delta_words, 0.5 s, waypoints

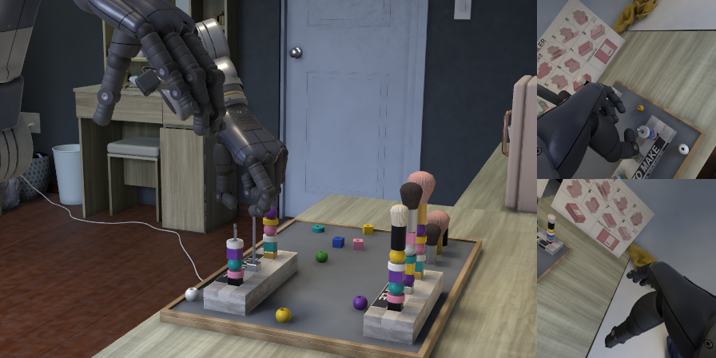R -102 100 703, 0 100 0, 92 0 -38, 96, tips 15 -12 123, 21 106 124, 4 106 125, -13 107 122, -28 104 102. L -30 262 954, 0 100 0, -65 0 76, 17, tips 17 -25 106, 17 -69 108, 6 -44 72, -10 -40 63, -22 -39 57. Base. Camera 1198, 0 22 98, 100 -1 0

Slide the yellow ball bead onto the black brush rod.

R right 0 L right 49 down 54 near 49 cw 13 open 1t500500500i500500500m500501502r500500503l500500501 B500500500
